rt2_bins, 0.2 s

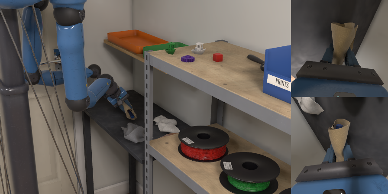R 457 49 61, 58 12 -81, -81 8 -57, 25. L 467 160 60, 55 -16 -82, 82 -8 57, 36. Base. Camera -464 -1725 899, 47 81 -36, 86 -50 0

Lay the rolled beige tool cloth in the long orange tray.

0 128 128 128 128 128 128 203 128 128 128 128 128 128 172 122 128 128
